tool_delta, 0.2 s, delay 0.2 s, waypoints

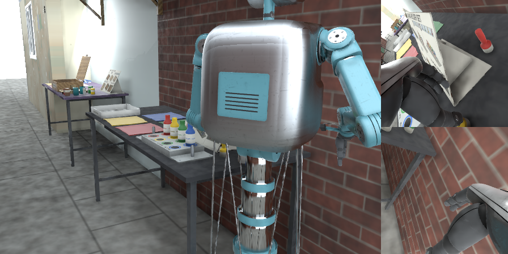R 596 432 1331, 0 100 0, 40 0 91, 96, tips 15 -12 123, 21 106 124, 4 106 125. L 229 358 1694, 0 100 0, 36 0 -93, 49, tips 15 -15 124, 21 -79 125, 4 -79 126. Base. Camera 532, 0 22 98, 100 0 0

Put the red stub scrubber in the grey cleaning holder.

R500500500500500501500 L582501510500500503500t500500500i500500501m500499500 B500500500
